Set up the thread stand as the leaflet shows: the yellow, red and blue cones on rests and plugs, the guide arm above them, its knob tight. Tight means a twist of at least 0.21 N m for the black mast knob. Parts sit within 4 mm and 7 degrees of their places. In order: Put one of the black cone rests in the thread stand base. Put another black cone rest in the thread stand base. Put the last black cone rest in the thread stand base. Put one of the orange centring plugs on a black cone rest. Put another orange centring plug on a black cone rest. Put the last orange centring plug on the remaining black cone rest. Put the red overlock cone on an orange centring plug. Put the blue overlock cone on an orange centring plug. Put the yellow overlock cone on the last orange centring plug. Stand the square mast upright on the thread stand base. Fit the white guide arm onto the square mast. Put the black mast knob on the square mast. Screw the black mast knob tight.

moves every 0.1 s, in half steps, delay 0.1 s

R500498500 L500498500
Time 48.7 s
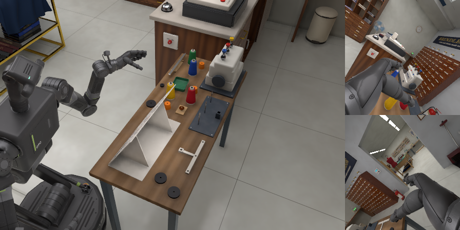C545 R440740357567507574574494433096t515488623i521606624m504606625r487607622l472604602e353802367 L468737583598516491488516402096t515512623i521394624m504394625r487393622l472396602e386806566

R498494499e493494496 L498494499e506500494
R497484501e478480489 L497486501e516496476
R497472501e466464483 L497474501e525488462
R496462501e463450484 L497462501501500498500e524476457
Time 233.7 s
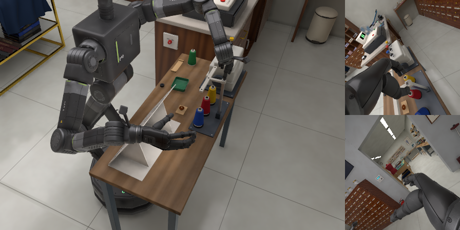C545 R513688423579507560561494421096t515488623i521606624m504606625r487607622l472604602e402734442 L573731549500600501462501407039t515480624i524426626m506427625r490460566l478461559e540659596

L499498504
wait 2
Lt500501500i500498500
Lt500507501i498491501m499508496
Lt500519501i496479501m499522480
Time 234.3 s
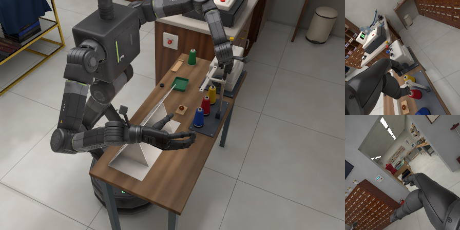C545 R513688423579507560561494421096t515488623i521606624m504606625r487607622l472604602e402734442 L573731550500600501462501407040t515481625i524425626m506427625r490460566l478461559e540659596

Lt500526500i493474499m500528461
Lt500524497i494479497m501519457
Lt500515497i495489497
Lm501501489
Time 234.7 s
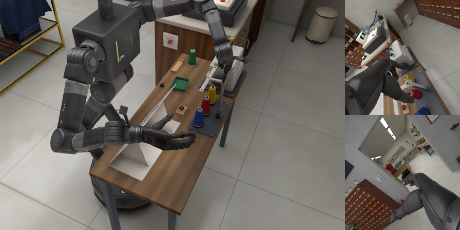C545 R513688423579507560561494421096t515488623i521606624m504606625r487607622l472604602e402734442 L573731550500600501462501407069t515510623i516396624m506456578r490460566l478461559e540659596

Lm500500496
hold
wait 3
L485486501496496499500t500490501i500504501
L466474502492490499500t500485502i500510502
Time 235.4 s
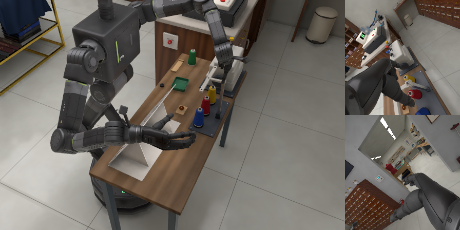C545 R513688423579507560561494421096t515488623i521606624m504606625r487607622l472604602e402734442 L572731549500600500463500407069t515510623i515396624m506456574r490460566l478461559e540659597

L434478502483484501500t500484501i500511501
L410498507477480501500t500487500i500513500
L397518519474474502500t500489500i500511500
L399532533473470504500t500487500i500511500
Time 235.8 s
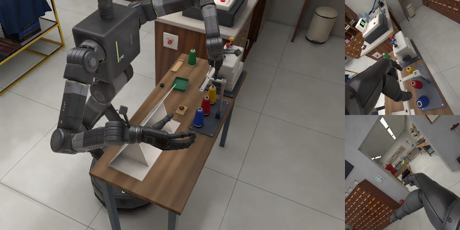C545 R512688423579507560561494421096t515488623i521606624m504606625r487607622l472604602e402734442 L556730550502599486476487404042t515491624i515412625m506456574r490460566l478461559e540657605

L407546548475468507500t500494500i500512500e501516574
L418554560476468509500t500497500i500510500
L429558570477466512500t500498500i500505500
L437562578479466512500i500502500
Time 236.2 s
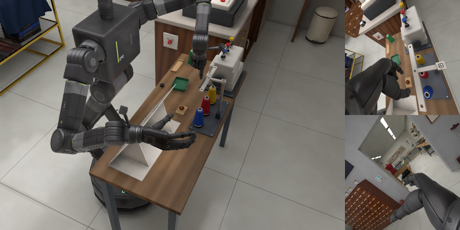C545 R513688423579507560561494421096t515488623i521606624m504606625r487607622l472604602e403734442 L539740560502595470499470405029t515485624i515424626m506456574r490460566l478461559e540662622

L444562581485464514500t500497500
L448562582489464515500t500497499i500505499l501500500
L452564583493462515500t500499500i500501500
L451564585497462516500e465542583
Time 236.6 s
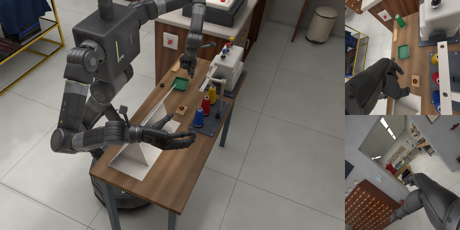C545 R513688423579507560561494421096t515488623i521606624m504606625r487607622l472604602e403734442 L530751574502593462522463410025t515481624i515427625m506456574r490460566l479461559e537669636

L452562583501462517500
L453560580505464516500e461550569
L450558576510464514500e463548562
Re501500503 L449556574515466513500e463548551
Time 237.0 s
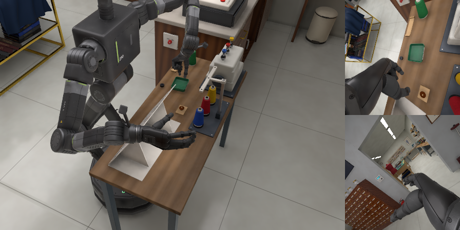C545 R512687424579507560561493421096t515488623i521606624m504606625r487607622l472604602e403733442 L519765592502594465552469420026t515482624i515425626m506456574r490460566l479461559e527681656

L446556569517466512500
L443552566520466511500
L439550560522468509500e478530522
L434550556525468508500e482534515
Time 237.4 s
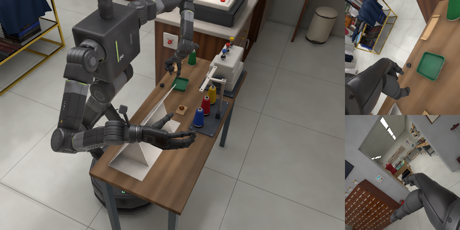C545 R512688424579507560561494421096t515488623i521606624m504606625r487607622l472604602e403734442 L507777606502598478572484432026t515482624i515425626m506456574r490460566l479461559e521688662

L433552552527470507500e490538505
L437554545526474504500e497538497
L452552531522480503500
L469546517516484501500
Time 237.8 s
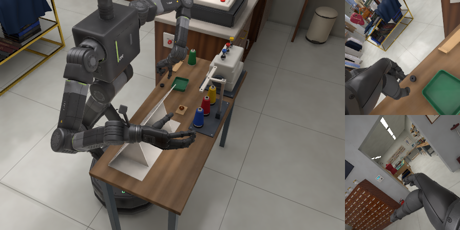C545 R512688424579507560561494421096t515488623i521606624m504606625r487607622l472604602e403734442 L495788616501600496584497445026t515482624i515425626m506456574r490460566l479461559e521696662

L487528506
L495510503
hold
hold
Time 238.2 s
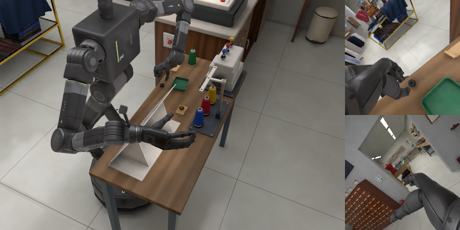C545 R512688424579507560561494421096t515488623i521606624m504606625r487607622l472604602e403734442 L493792617501600500585499448026t515482624i515425626m506456574r490460566l479461559e522698660

hold
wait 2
L505498497
hold
hold
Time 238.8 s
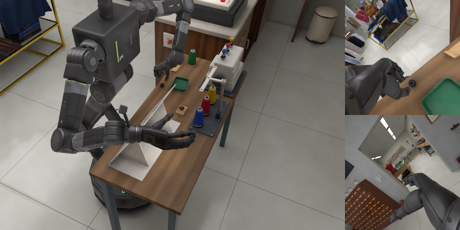C545 R512688424579507560561494421096t515488623i521606624m504606625r487607622l472604602e403734442 L493792616501600500585499448026t515482624i515425626m506456574r490460566l479461559e522698660

L500500500
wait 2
L499522502
L499544502501500503500
L499552502
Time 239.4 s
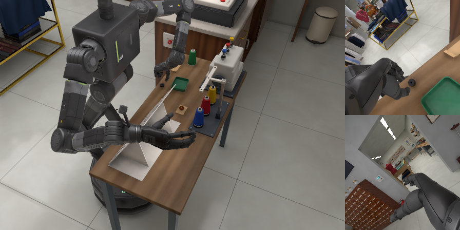C545 R512688424579507560561494421096t515488623i521606624m504606625r487607622l472604602e403734442 L493793616501600500585499448026t515482624i515425626m506456574r490460566l479461559e522699660

L500546500
L500538500
L500530500
L500518500
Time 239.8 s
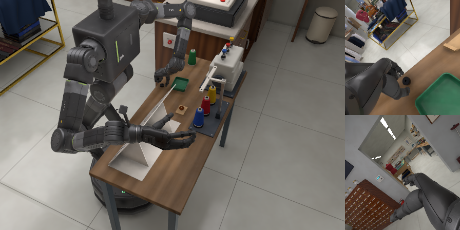C545 R512688424579507560561494421096t515488623i521606624m504606625r487607622l472604602e403734442 L493803617499600501585501448026t515482624i515425626m506456574r490460566l479461559e524704655

hold
hold
hold
Lt500495500i500505500
hold
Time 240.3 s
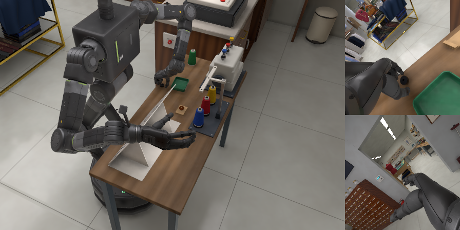C545 R512688424579507560561494421096t515488623i521606624m504606625r487607622l472604602e403734442 L493806617500600500585501448025t515481624i515426626m506456574r490460566l479461559e525705654

Lt500495500i500506500
Lt500496500i500506500
Lt500496500i500506500
Lt500496500i500506500
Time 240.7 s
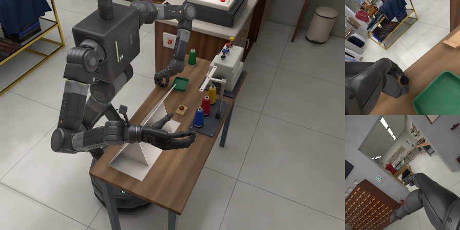C545 R512688424579507560561494421096t515488623i521606624m504606625r487607622l472604602e403734442 L493805616500600500585501448015t515475625i515434626m506456574r490460566l479461559e525705654

Lt500495500i500506500
Lt500497499i500504499
Lt501493498i501508497m500500498r500500499l500500499
Lt501489497i502511496m500500497r500500497l500500497
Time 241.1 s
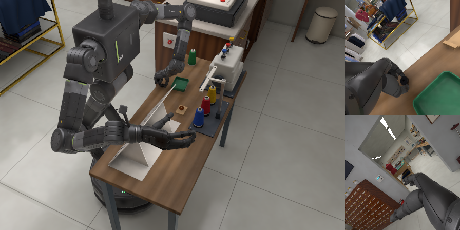C545 R512688424579507560561494421096t515488623i521606624m504606625r487607622l472604602e403734442 L493805617500600500585501448014t515475624i515436626m506456574r490460566l479461559e525705654

Lt501488497m500500497
Lt501487497i501511497m500500497r500500497
Lm500500497r500500497l501499498
Lm500500497l501499498
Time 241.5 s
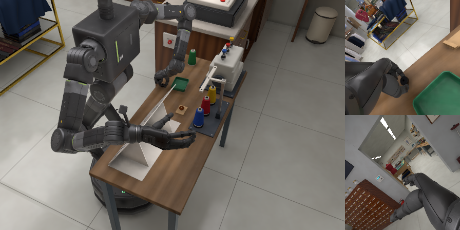C545 R512688424579507560561494421096t515488623i521606624m504606625r487607622l472604602e403734442 L493805616500600500585501448013t515474624i515436625m506456570r490460562l479460556e525705654

Lt501488497m500500497r500500497l500499498
L500494500
L501470498500502500500i502511497m500500497r500499497l500500498
L504442495499508502500
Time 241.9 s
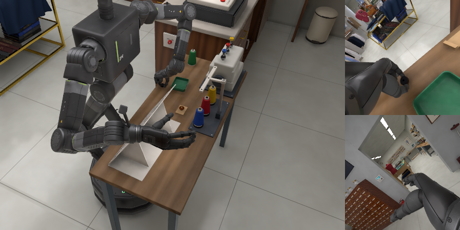C545 R512688424579507560561494421096t515488623i521606624m504606625r487607622l472604602e403734442 L493803616499600500585501448013t515473624i515436625m506456566r490460559l479459553e524704655

L510426482501520504500m500500497l500499498
L517422466503530505500r499499499e528476473
L525428455504536506500
L529432450504540508500
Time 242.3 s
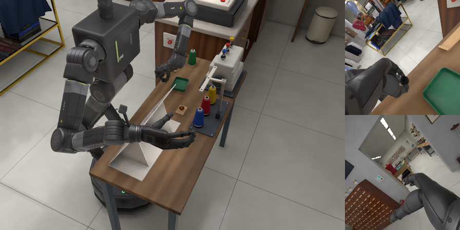C545 R512688424579507560561494421096t515488623i521606624m504606625r487607622l472604602e403734442 L496789611497600502574503433012t515473624i516436625m506456564r490458557l478458552e528699652

L529440450501540509500m500499499r500499499l500500499
L527444454501540509500
L528448459500540506500
L528450459500540506500
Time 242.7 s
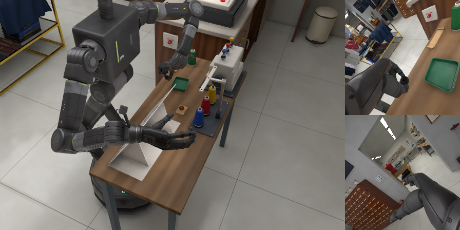C545 R512688424579507560561494421096t515488623i521606624m504606625r487607622l472604602e403734442 L502777601492600504552508415013t515473624i516436625m507455563r490458556l478458551e535697641

L527454461500538506500
L529456463498538506500
L528456465498540506500e521470454
L529456467498540506500
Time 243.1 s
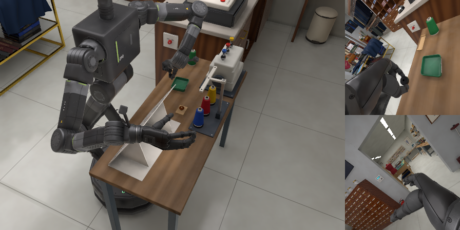C545 R512688423579507560561494421096t515488623i521606624m504606625r487607622l472604602e403734442 L507769594489599505530508405013t515473624i516436625m507455563r490458556l478458551e539694633

L529458469498540506500e516462457
L528460471496538505500e513452460
L528462471496540505500e512450464
L528462473496540505500e507448466
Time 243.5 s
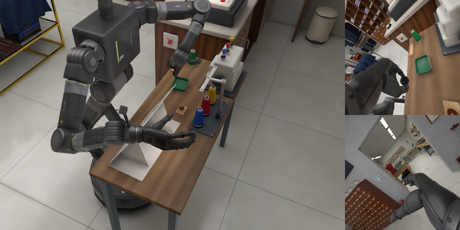C545 R512688423579507560561494421096t515488623i521606624m504606625r487607622l472604602e403733442 L513759587487599507499507400013t515473624i516436625m507455563r490458556l478458551e543683623

L529464474496538505500e504444468
L529462474494538504500
L529462474494540504500e499456485
L529464476495540503500e497448484
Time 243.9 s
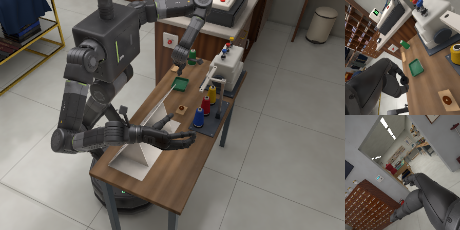C545 R512688423579507560561494421096t515488623i521606624m504606625r487607622l472604602e403734442 L519752582485599508471503404013t515473624i516436625m507455563r490458556l478458551e543673618

L530466478495540503500e495448490
L531466476493540502500e494460500
L533466477493540502500e493472508
L532468479493538502500e493474515
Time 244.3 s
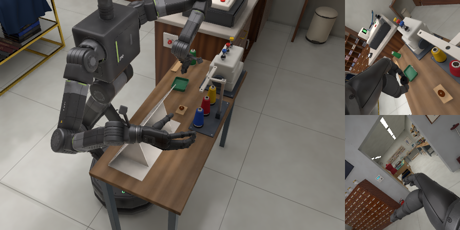C545 R512688423579507560561494421096t515488623i521606624m504606625r487607622l472604602e403734442 L526745576485599508445498416013t515473624i516436625m507455563r490458556l478458551e542665617

L531468481493538502500
L534468479493540502500
L535470478493540502500
L534472479494538500500
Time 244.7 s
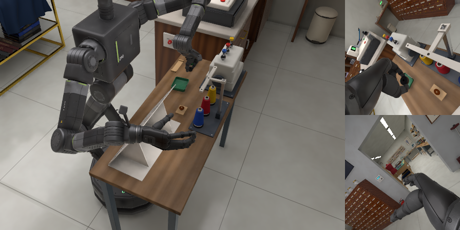C545 R512688423579507560561494421096t515488623i521606624m504606625r487607622l472604602e403734442 L532739572485599507425494434013t515473624i516436625m507455563r490458556l478458551e540661621

L534472479494538500500
L536472478494540500500
L538472479492540499500
L538474481492540499500
